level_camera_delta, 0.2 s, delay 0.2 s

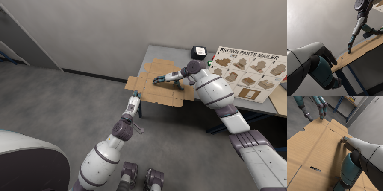R 196 606 471, 1 100 2, -95 0 33, 119, tips 19 -45 129, 37 175 121, 5 181 131. L -39 591 345, 13 71 69, -15 71 -69, 49, tips 22 -21 154, 30 -91 155, 6 -90 154. Base. Camera 1380, 0 84 54, 100 0 0

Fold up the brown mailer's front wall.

R500518499496502495500t503500501i500500500m497494505 L538508479500500500496t500497500i500501500m500500500 B500500500
